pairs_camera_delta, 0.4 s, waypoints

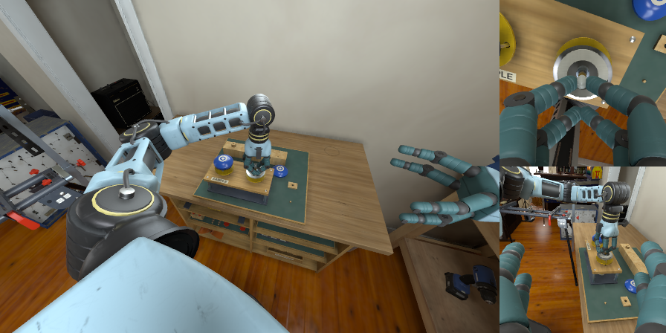R 288 27 303, -91 -16 38, 38 -72 58, 112, tips 19 -66 131, 19 66 131, -19 66 131, -19 -66 131. L 24 6 596, -2 69 73, 100 0 2, 6, tips 19 9 130, 19 -12 130, -19 -7 130, -19 4 130. Camera 610, 0 -69 -73

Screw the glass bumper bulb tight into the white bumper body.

R: position x=+0 y=+0 z=+0 rotation rx=+0.1 ry=+0.0 rz=+0.0 | L: position x=+0 y=+9 z=+8 rotation rx=-0.1 ry=-0.3 rz=+0.3 grip=-6 thumb thumb_x=+0 thumb_y=-11 thumb_z=-5 index index_x=+0 index_y=+19 index_z=-9 middle middle_x=+0 middle_y=+17 middle_z=-9 ring ring_x=+0 ring_y=-18 ring_z=-10
